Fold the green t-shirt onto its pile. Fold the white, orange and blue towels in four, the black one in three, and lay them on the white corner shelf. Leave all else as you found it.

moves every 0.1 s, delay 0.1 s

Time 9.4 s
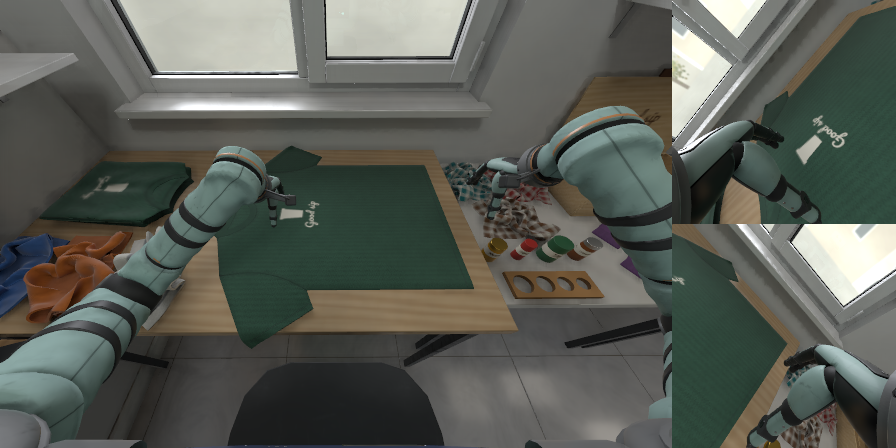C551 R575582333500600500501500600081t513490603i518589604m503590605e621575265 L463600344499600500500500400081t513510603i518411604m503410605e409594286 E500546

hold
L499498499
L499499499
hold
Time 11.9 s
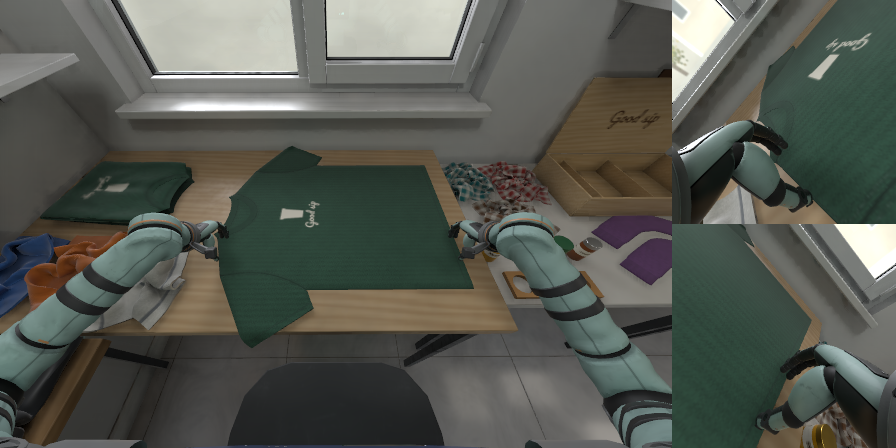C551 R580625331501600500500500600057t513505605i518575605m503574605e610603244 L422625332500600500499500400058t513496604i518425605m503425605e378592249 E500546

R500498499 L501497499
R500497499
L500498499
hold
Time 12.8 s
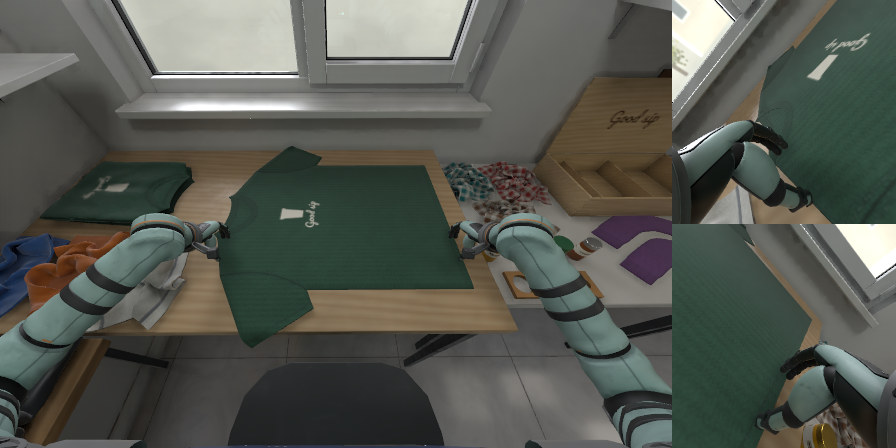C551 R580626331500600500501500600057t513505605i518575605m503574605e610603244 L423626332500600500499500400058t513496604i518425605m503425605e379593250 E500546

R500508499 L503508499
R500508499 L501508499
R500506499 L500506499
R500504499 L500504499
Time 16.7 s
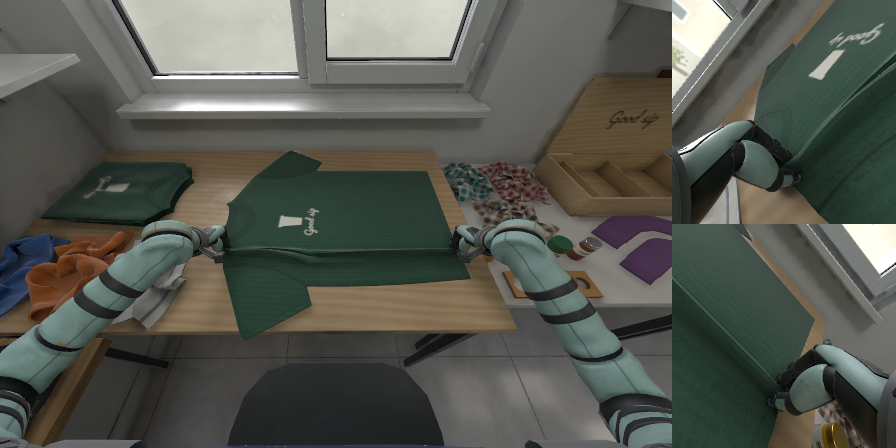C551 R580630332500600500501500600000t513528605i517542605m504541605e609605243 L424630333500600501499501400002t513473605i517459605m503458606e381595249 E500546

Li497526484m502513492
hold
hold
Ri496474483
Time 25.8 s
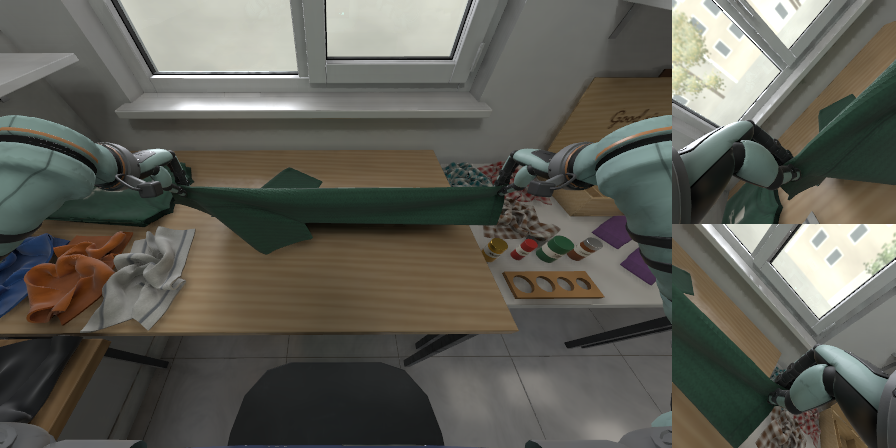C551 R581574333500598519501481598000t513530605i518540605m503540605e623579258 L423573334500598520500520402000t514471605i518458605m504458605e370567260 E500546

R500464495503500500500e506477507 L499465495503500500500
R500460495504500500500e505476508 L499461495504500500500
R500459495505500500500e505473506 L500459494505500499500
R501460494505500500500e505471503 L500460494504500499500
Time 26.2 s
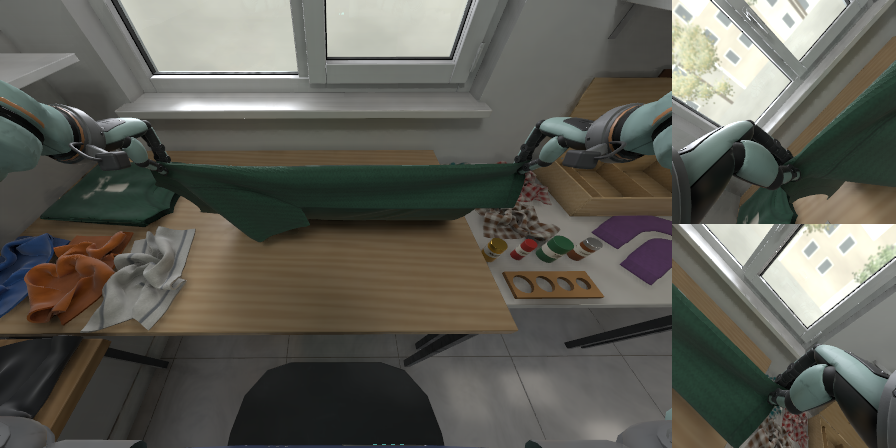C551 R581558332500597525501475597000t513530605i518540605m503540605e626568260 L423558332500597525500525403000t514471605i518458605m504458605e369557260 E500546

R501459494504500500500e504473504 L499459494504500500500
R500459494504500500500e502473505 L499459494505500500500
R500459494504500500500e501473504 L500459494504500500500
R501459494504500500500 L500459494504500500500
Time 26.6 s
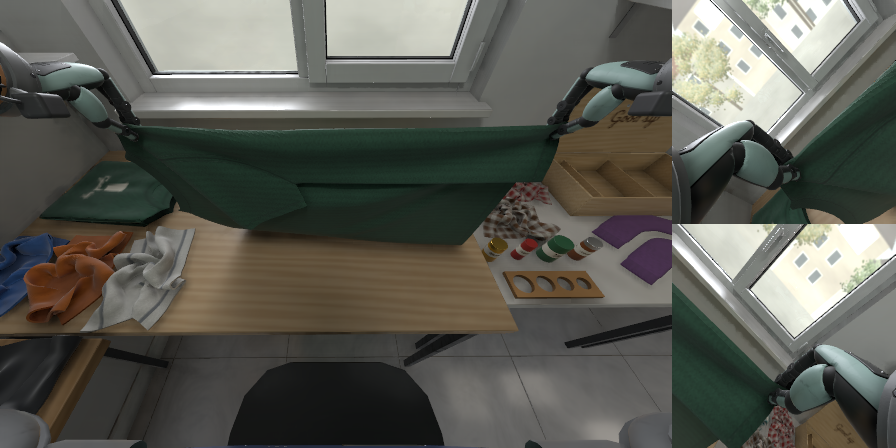C551 R581540330500595531501469595000t513530605i518540605m503540605e627555262 L423540330500595531500531405000t514471605i518458605m504458605e368546261 E500546

R500460494505499500500 L500460494504501500500
R500460494505499500500 L499460494504501500500e505482505
R501459494504500501500 L499459494504500500500e505484507
R500460495504500501500 L500460494505500500500e506483507
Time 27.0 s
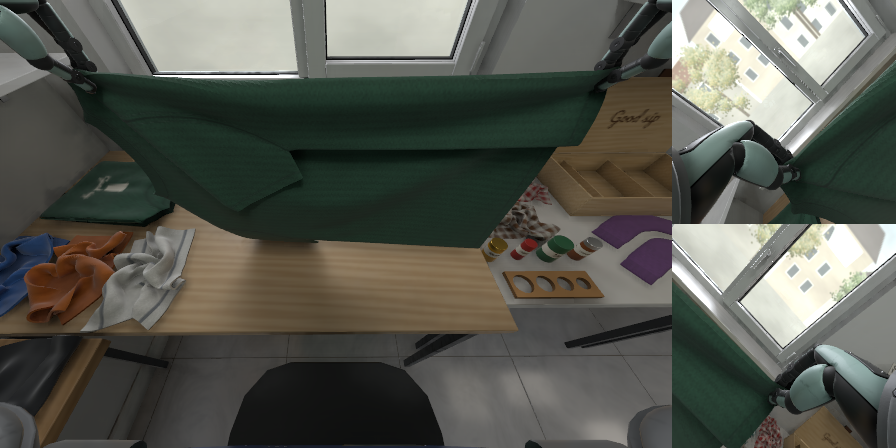C551 R581522328500593536500464593000t513530605i518540605m503540605e627542262 L423522329501593536499536407000t514471605i518458605m504458605e370536262 E500546

R500464495504500500500 L500464494504500500500e507483507
R500469495504500500500 L500469495503500500500e506487507
R501475496503500500500 L500475496503500500500
R500481497502500500500 L500481497
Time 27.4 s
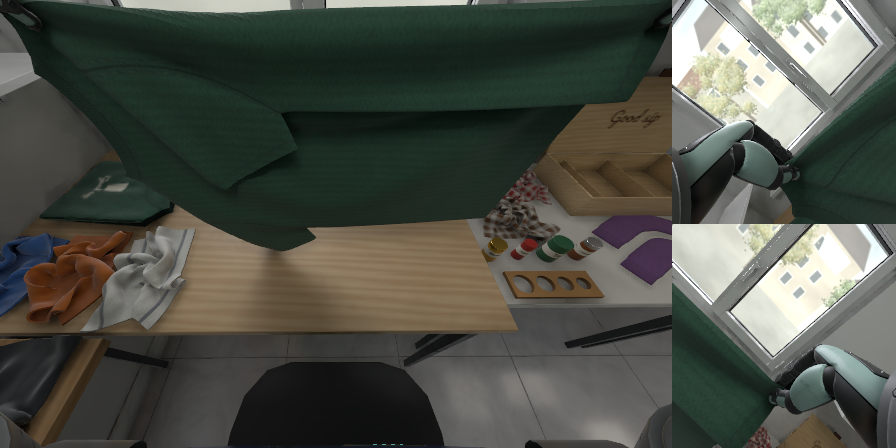C551 R582507326500591541501459591000t513530605i518540605m503540605e626532263 L423507327500591541499541409000t514471605i518458605m504458605e373528264 E500546

R500490497 L500489498502500500500
R500496498
hold
L499499498
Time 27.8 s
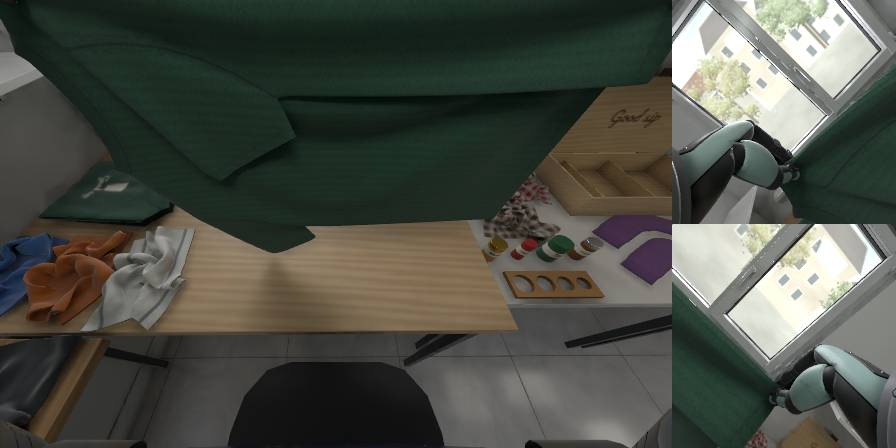C551 R582504326500591542501458591000t513530605i518540605m503540605e625529264 L423504327500590543499543410000t514471605i518458605m504458605e374526265 E500546

hold
hold
B498500500
B489499500
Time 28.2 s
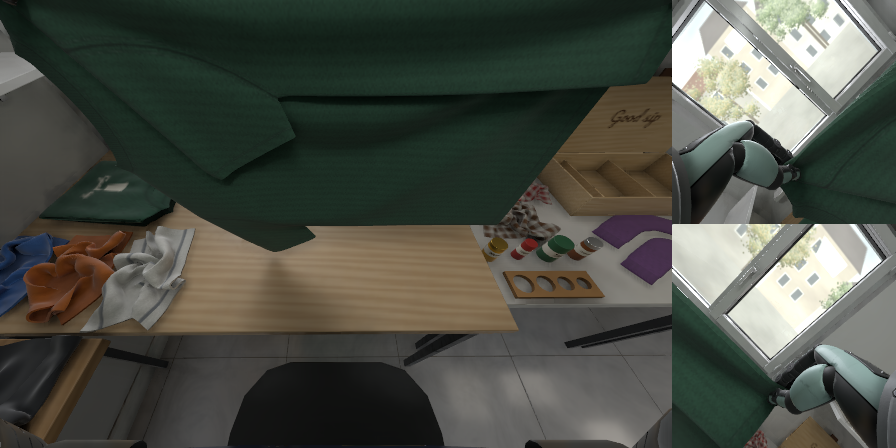C551 R582504326500591542501458591000t513530605i518540605m503540605e625529264 L423504326500590543499543410000t514471605i518458605m504458605e373526265 E500546

B475499500
B463499500
B453498500
B445497499
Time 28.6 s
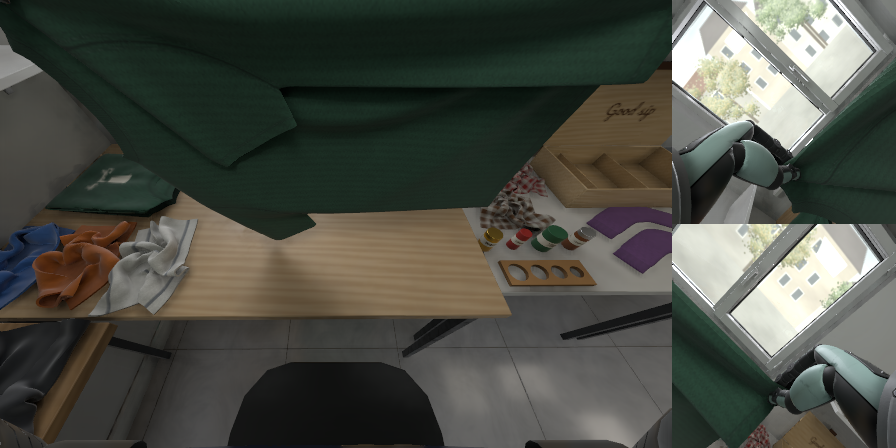C552 R581504325500591542501458591000t513530605i518541605m503540605e625529263 L423504325500590543499543410000t513471605i518458605m504458605e373525264 E500546

B441498499
B440498500
B443497500
B449498500
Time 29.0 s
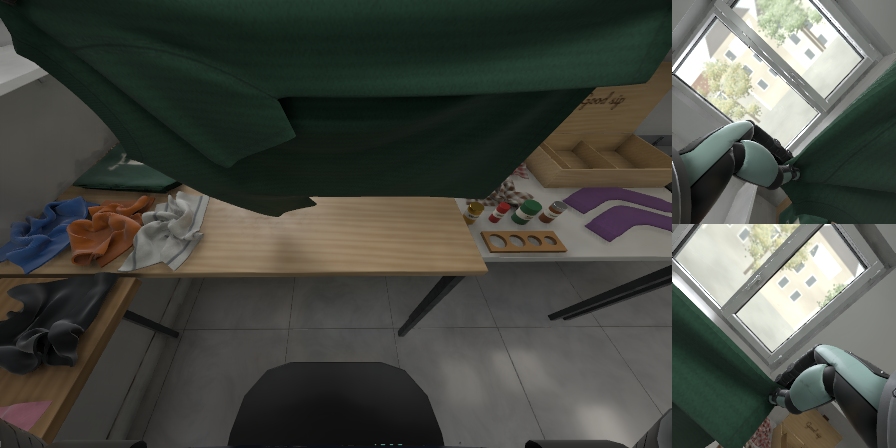C551 R582504326500591542501458591000t513530605i518541605m503540605e625529267 L423504326500590543499543410000t513471605i518458605m504458605e373526269 E500546

B457499500
B469499500
B482499500
hold
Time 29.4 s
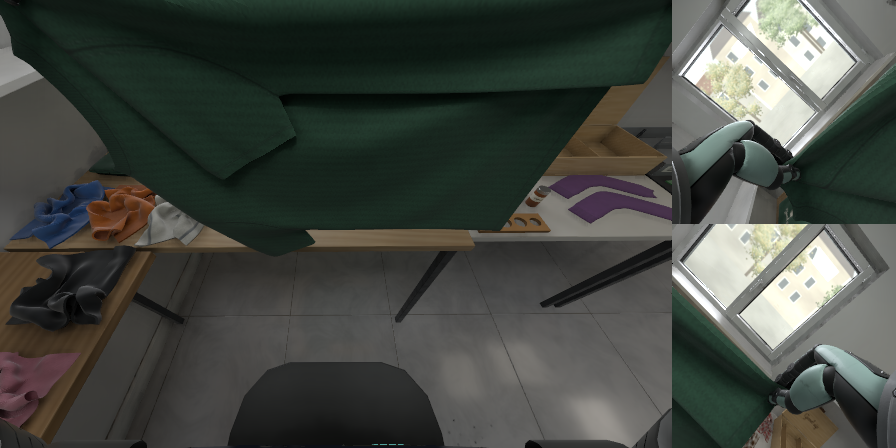C551 R582504327500590543501457590000t513530605i518541605m503540605e625530267 L423504327500590543499543410000t513471605i518458605m504458605e373526269 E500546

L500501508
hold
hold
hold
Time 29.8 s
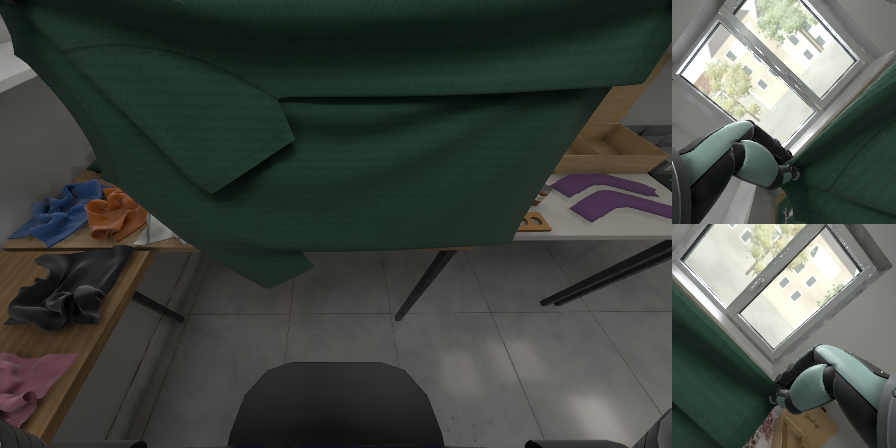C551 R582504326500591542501458591000t513530605i518541605m503540605e625530263 L423504327500591542499542409000t513471605i518458605m504458605e374526264 E500546

hold
hold
hold
hold
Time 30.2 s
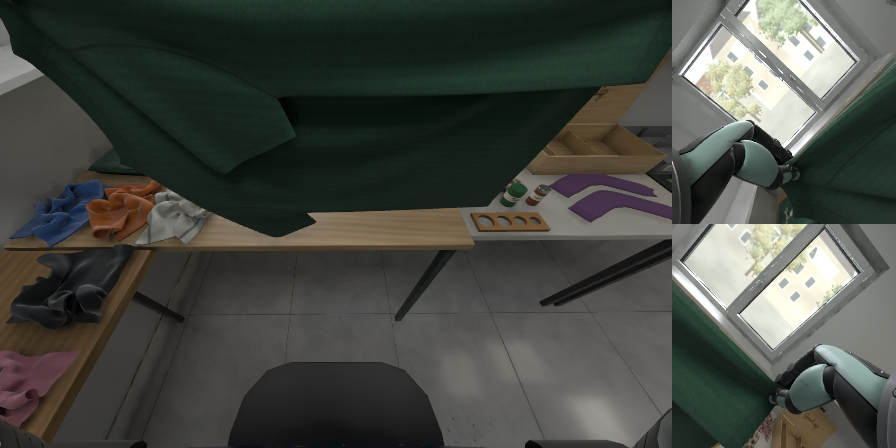C551 R582504326500591542501458591000t513530605i518541605m503540605e625529264 L423504326500590543499543410000t513471605i518458605m504458605e373526266 E500546

hold
hold
hold
hold
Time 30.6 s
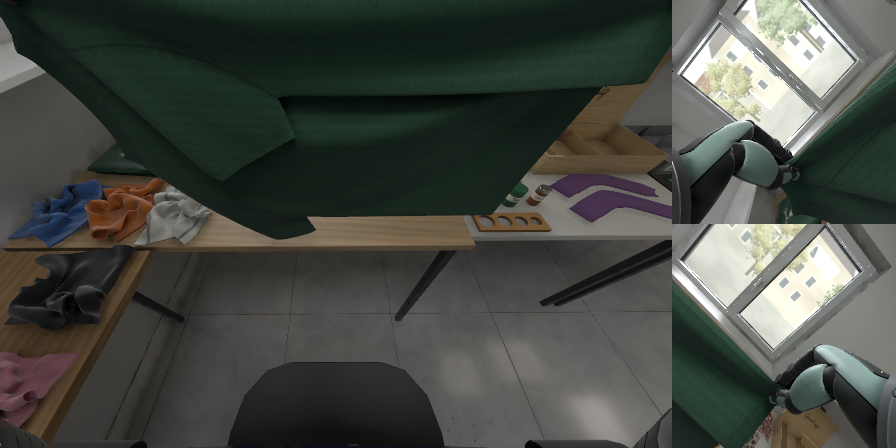C551 R582504326500591542501458591000t513530605i518541605m503540605e625529263 L423504326500590543499543410000t513471605i518458605m504458605e373526265 E500546

hold
hold
hold
hold
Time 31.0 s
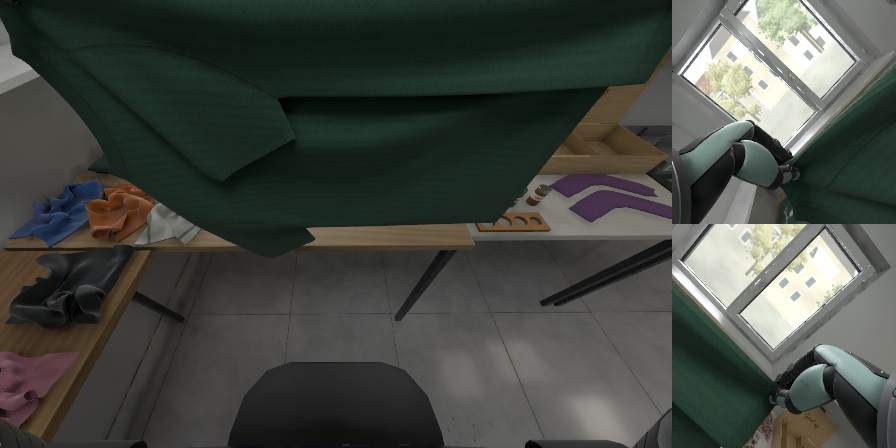C551 R582504326500591542501458591000t513530605i518541605m503540605e625530264 L423504327500590543499543410000t513471605i518458605m504458605e373526265 E500546

hold
hold
hold
hold
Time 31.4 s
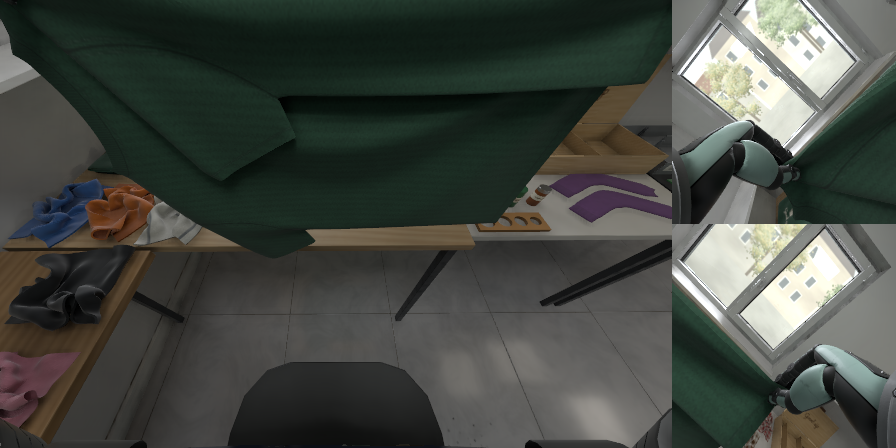C551 R582504326500591542501458591000t513530605i518541605m503540605e625529264 L423504326500590543499543410000t513471605i518458605m504458605e373526265 E500546

hold
hold
hold
hold
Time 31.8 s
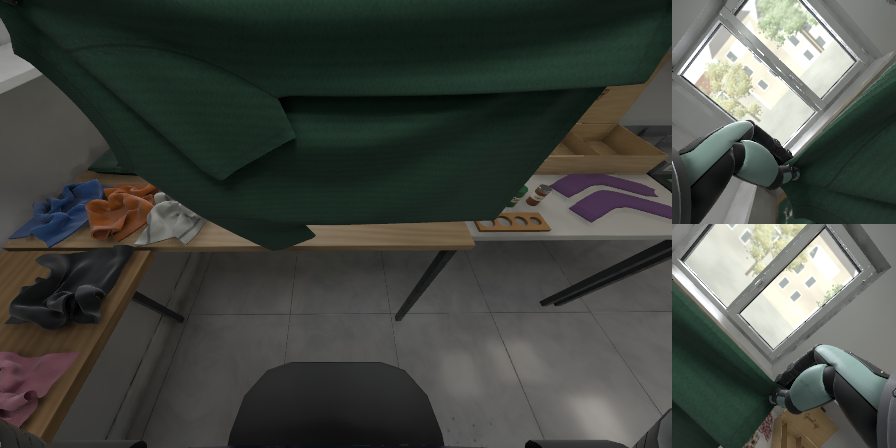C551 R582504326500591542501458591000t513530605i518541605m503540605e625529264 L423504327500590543499543410000t513471605i518458605m504458605e373526265 E500546

hold
hold
hold
hold
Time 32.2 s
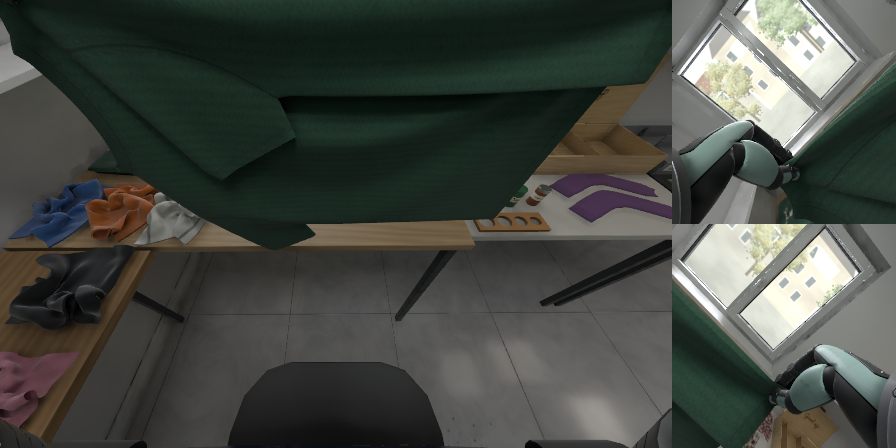C551 R582504326500591542501458591000t513530605i518541605m503540605e625529264 L423504327500590543499543410000t513471605i518458605m504458605e373526265 E500546

hold
hold
hold
hold
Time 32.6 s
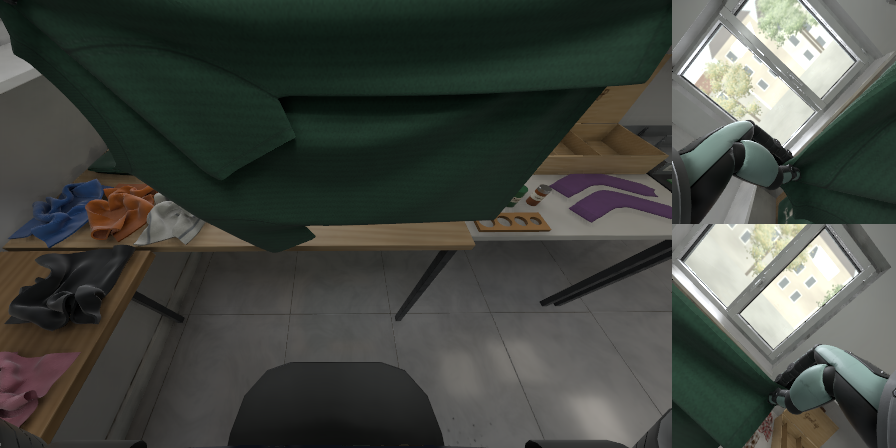C551 R582504326500591542501458591000t513530605i518541605m503540605e625529264 L423504327500590543499543410000t513471605i518459605m504458605e373526265 E500546

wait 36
R500505498 L500505498
R500513497499500500500 L500513497499500500500
R500520496498500500500 L500520496498500500500
R500526496497500500500e506517494 L500526496497500500500
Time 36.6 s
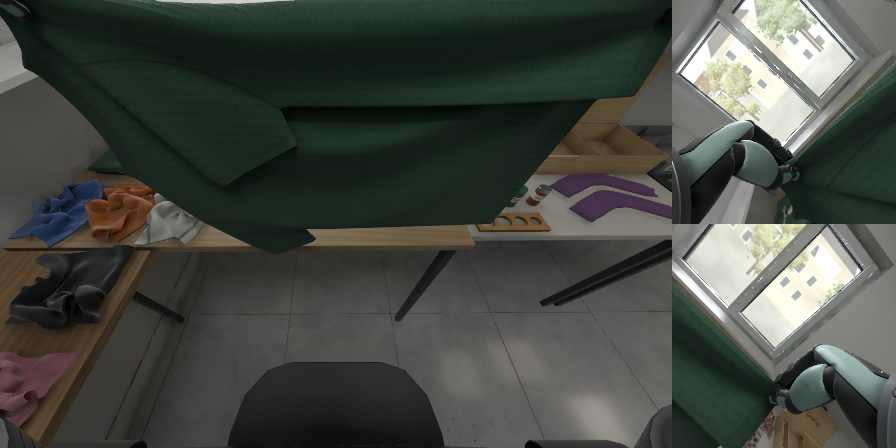C551 R581508326500591541501459591000t513530605i518541605m503540605e626531262 L423508326500591542499542409000t513471605i518459605m504458605e372527263 E500546

R500531496497500500500e506521495 L499531497496500500500
R500535498497500500500e505524495 L499535499496500500500e493517491
R500537499496500499500e504526496 L499537498496500500500e494519492
R500538499496500499500e503527497 L500539498496500500500e495521495
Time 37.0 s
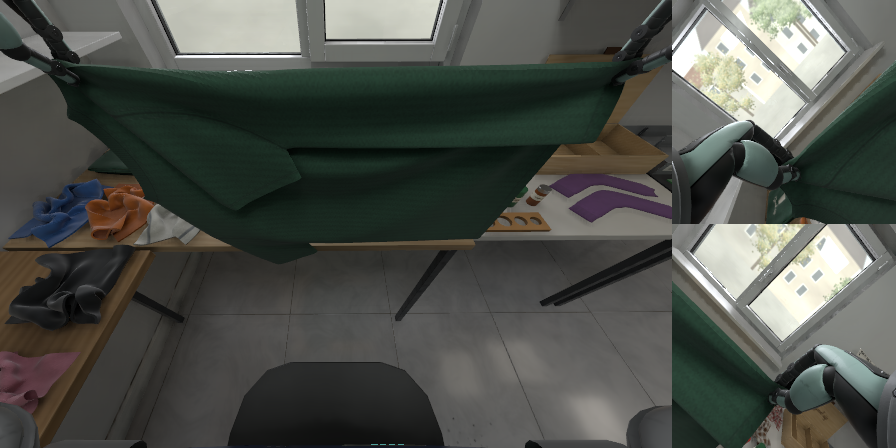C551 R581524325500593537501463593000t513530605i518541605m503540605e628540259 L423524325500593537499537407000t513471605i518459605m504458605e369533258 E500546

R500537499496500500500e501528498 L500537500496500500500e496522498
R500537500496500500500e500529499 L499537501496500501500e499524499
R500537502496500500500e498528499 L500537502496500501500e498523500
R500537503495500500500e497528499 L500537503496500500500e500525501
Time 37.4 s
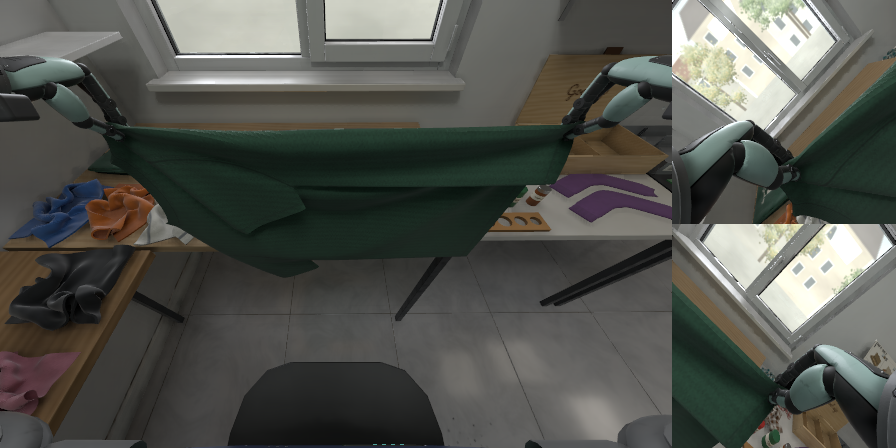C551 R581541325500595532500468595000t513530605i518541605m503540605e629554258 L423541326500595532499532405000t513471605i518459605m504458605e367543257 E500546

R500537504496500499500e495529500 L499537504496499500500e501527502
R500537506496500499500e493531500 L499537505496499500500e502527503
R500536509496500500500e491530501 L500536509496500500500e503527505
R500534512497500500500e490529502 L500534512496500500500e506527506
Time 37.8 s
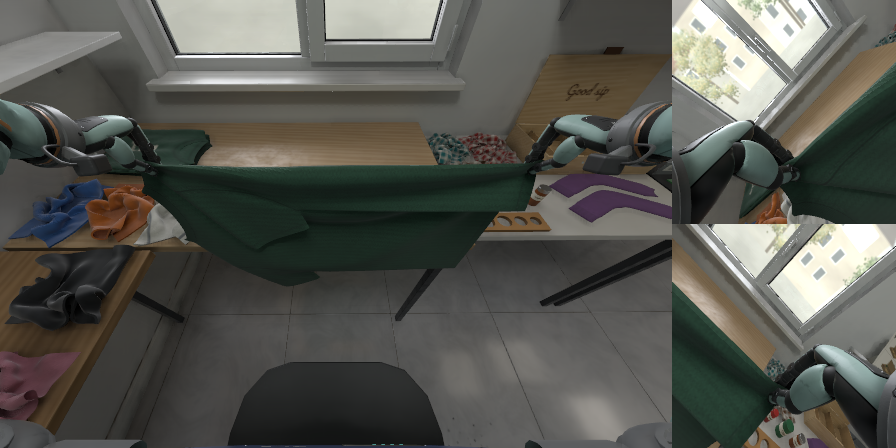C551 R581559328500597526500474597000t513530605i518541605m503540605e627567258 L423559329500597526500526403000t513471605i518459605m504458605e367556257 E500546

R501530512497500500500e489527503 L500530512497500500500
R501525512 L500525512498500501500
R500519509498501500500 L499519509
R500513506 L499513506499500500500
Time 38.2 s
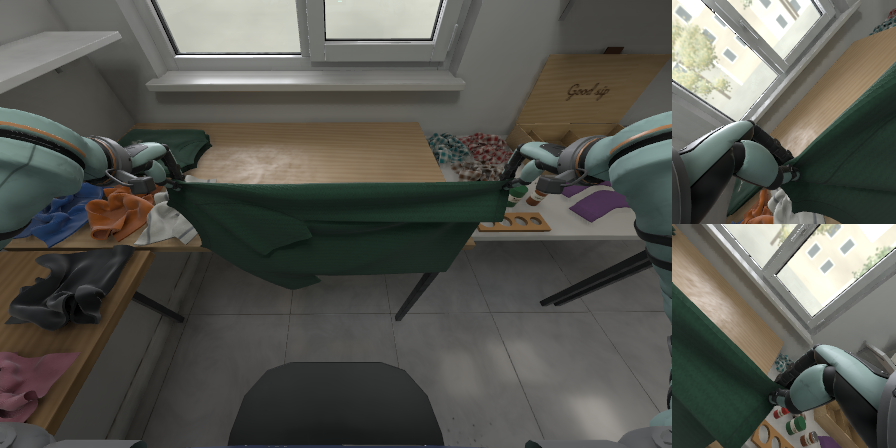C551 R582572334500598522500478598000t513530605i518541605m503540605e622579258 L423572334500598522500522402000t513471605i518459605m504458605e370566259 E500546

R500506503 L500506503
L500500500
hold
hold
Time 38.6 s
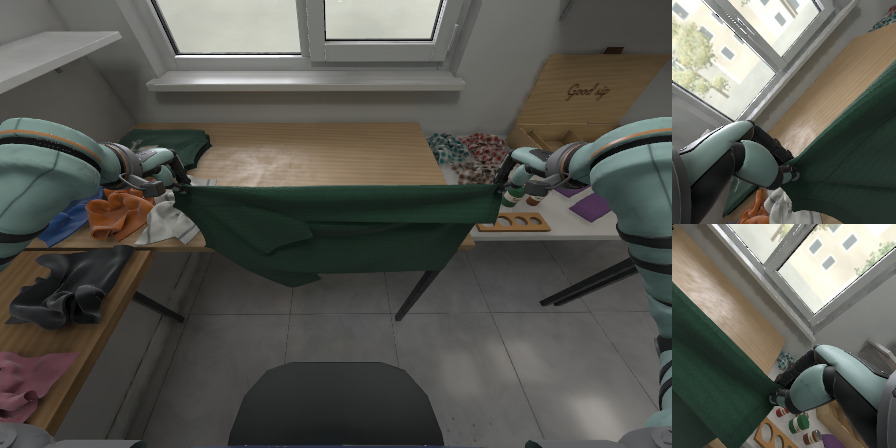C551 R582575335500598521501479598000t513530605i518541605m503540605e621582259 L423575336500598521500521402000t513471605i518459605m504458605e371569260 E500546

hold
hold
B501500500
B507500500
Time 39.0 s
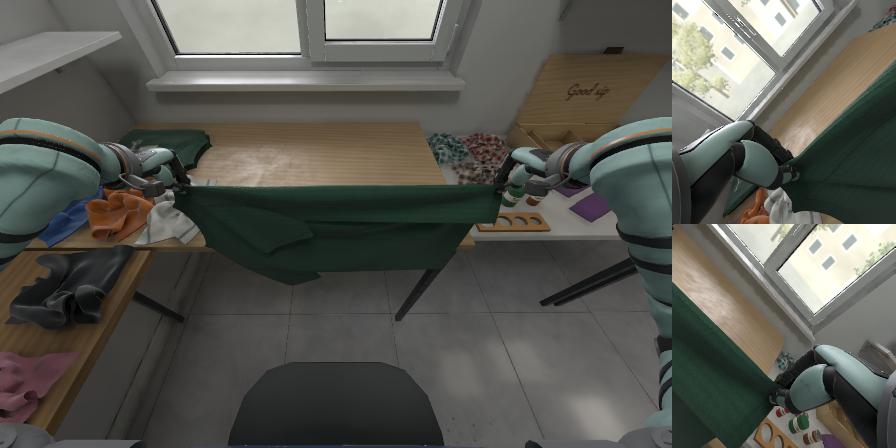C551 R582575335500598521501479598000t513530605i518541605m503540605e621582259 L423575336500598521500521402000t513471605i518459605m504458605e371569260 E500546

B518500500
R500500502 B530501500
B540501500
B549501500
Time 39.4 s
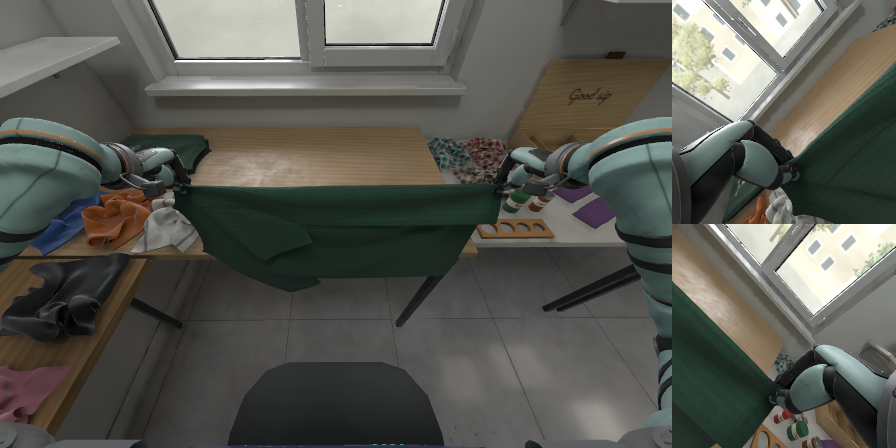C551 R581575336500598522501478598000t513530605i518541605m503540605e621582259 L423575337500598521500521402000t513471605i518459605m504458605e371570260 E500546

B556501499
B559501499
B560501500
B558501500
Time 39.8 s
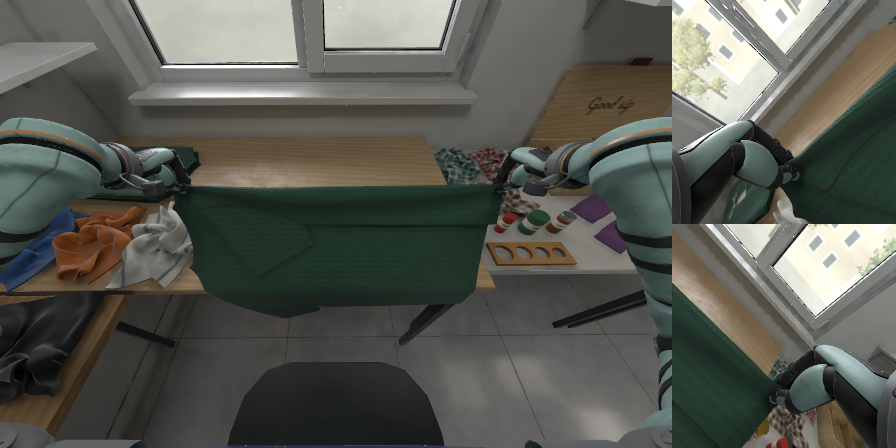C551 R581575335500598521501479598000t513530605i518541605m503540605e621582256 L423576336500598521500521402000t513471605i518459605m504458605e371569257 E500546

B555501500
B548501500
B539501500
B529501500
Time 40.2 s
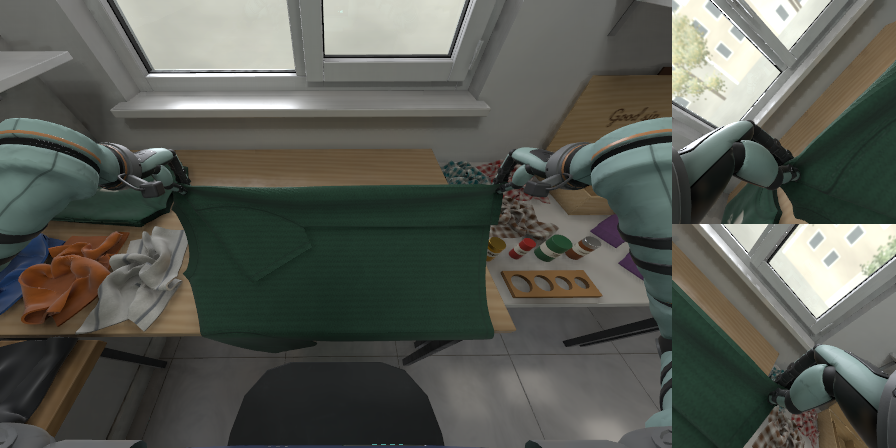C552 R581576334500598521501480598000t513530605i518541605m503540605e621581255 L423576335500598520500520402000t513471605i518459605m504458605e371569256 E500546

B518500500
hold
hold
hold
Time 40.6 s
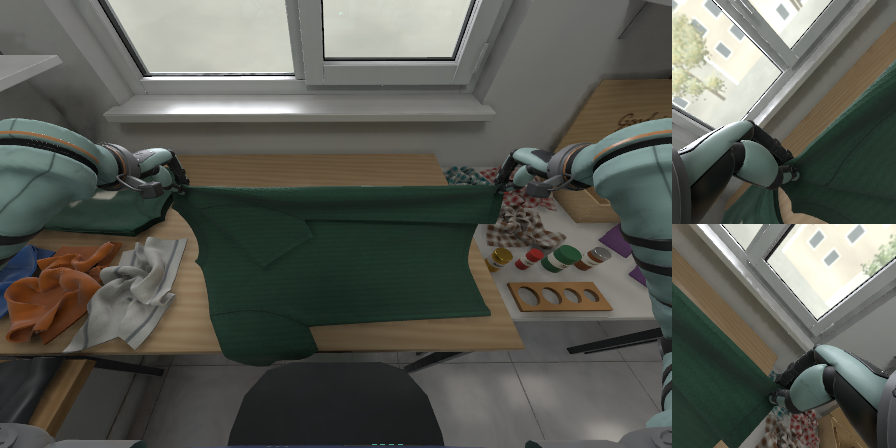C552 R581575334500598521501479598000t513530605i518541605m503540605e621581257 L423575335500598521500521402000t513471605i518459605m504458605e371569258 E500546

hold
hold
hold
hold
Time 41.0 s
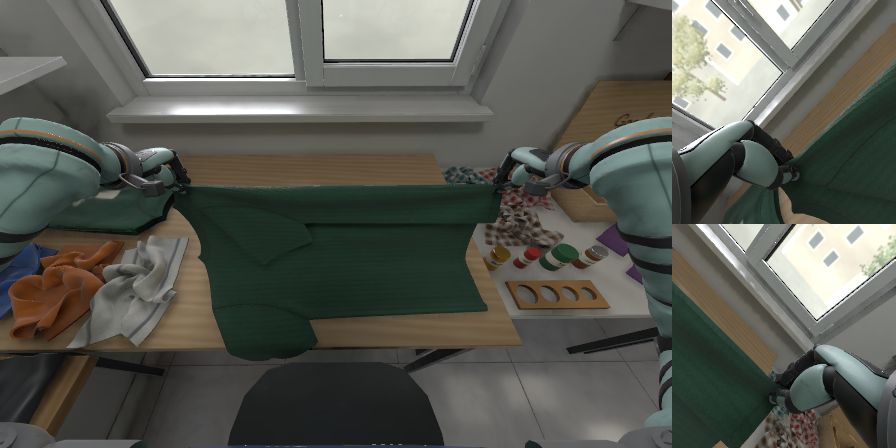C551 R581575335500598521501479598000t513530605i518541605m503540605e621582259 L423575336500598521500521402000t513471605i518459605m504458605e371569260 E500546

hold
hold
hold
L500499500
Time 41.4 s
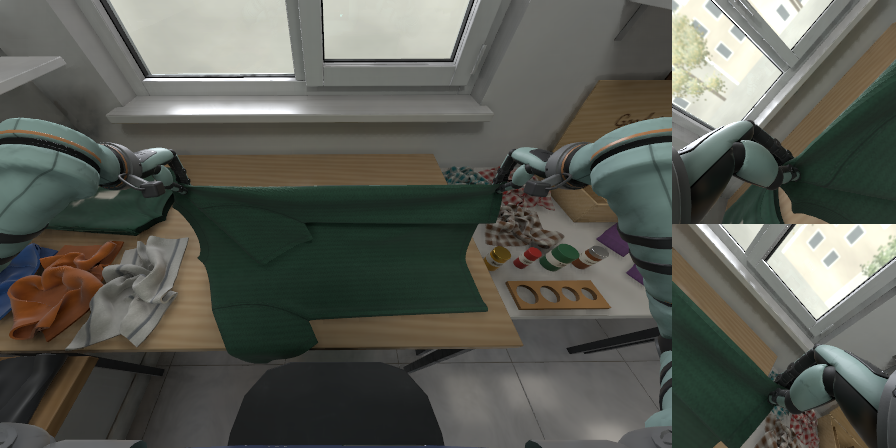C551 R581575335500598521501479598000t513530605i518541605m503540605e621582259 L423575336500598521500521402000t513471605i518459605m504458605e371569260 E500546

hold
hold
hold
hold
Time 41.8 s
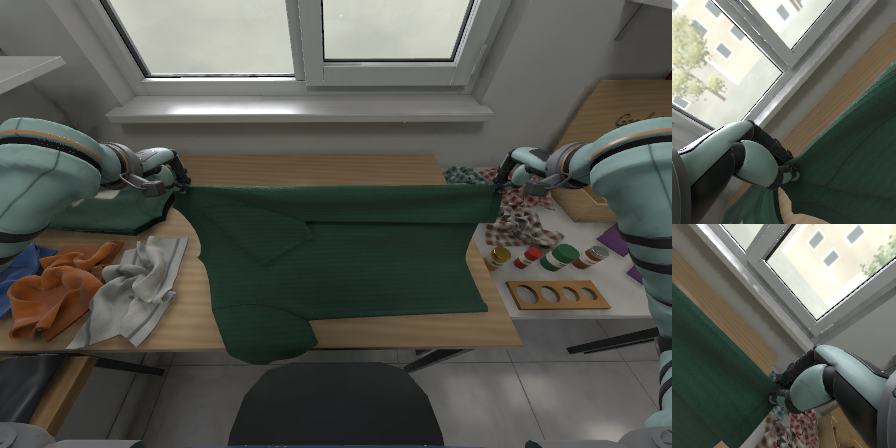C551 R581575335500598521501479598000t513530605i518541605m503540605e621582259 L423575336500598521500521402000t513471605i518459605m504458605e371569260 E500546

hold
hold
hold
hold
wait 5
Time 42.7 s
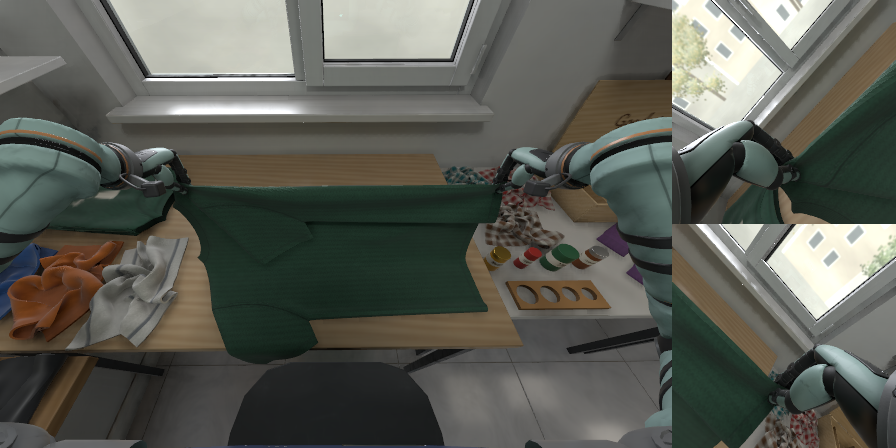C551 R581575335500598521501479598000t513530605i518541605m503540605e621582259 L423575336500598521500521402000t513471605i518459605m504458605e371569260 E500546

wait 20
R500503504499500500500 L500503503499500500500
R500508509 L500508509
R500513515498500500500 L500513515498500500500
R500517519497500500500 L499517518497500500500
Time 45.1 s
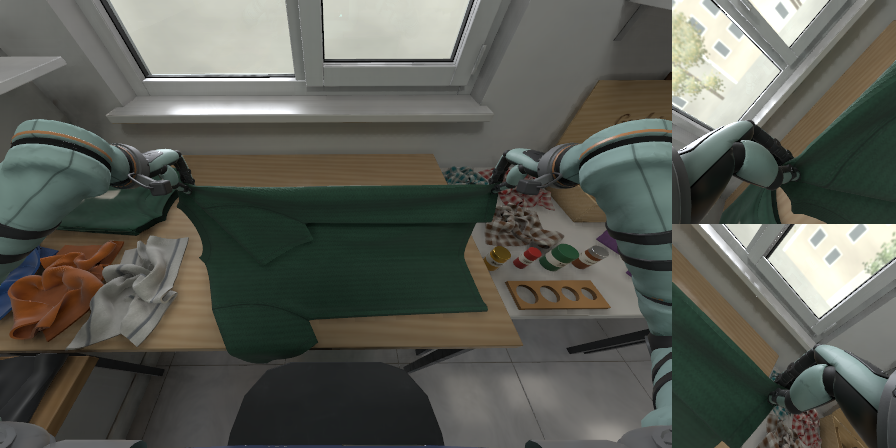C551 R582578338500598519501481598000t513530605i518541605m503540605e620583260 L423578339500598519500519402000t513471605i518459605m504458605e372571262 E500546

R499521522497500500500 L499521522497500500500
R500525525496500500500 L500524524497500500500
R500526526496499500500e482513515 L500525525496500500500
R500526525497499499500 L500526526496500500500
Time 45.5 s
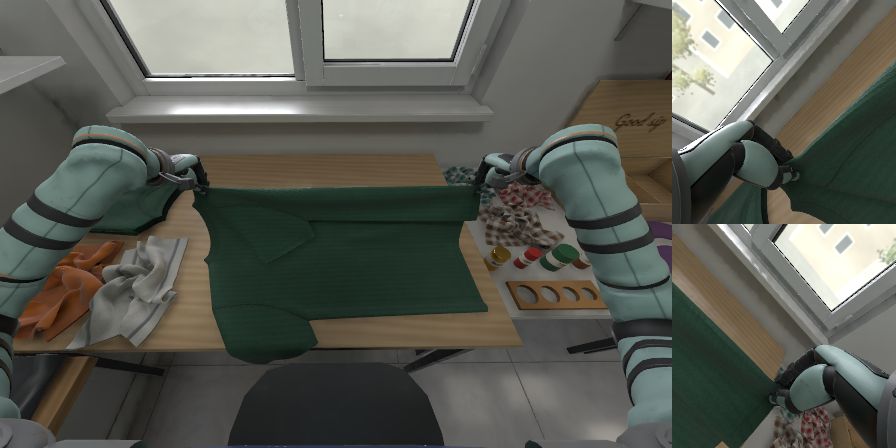C551 R581589349499599513501487599000t513530605i518541605m503540605e615587265 L423589349500599513500513401000t513471605i518459605m504458605e377576267 E500546

R500525525497500499500 L499526525497500500500
R500525525496500500500 L499526525497500500500
R500526525496500500500 L500526525496500500500
R500527525495500500500 L500526525495500500500
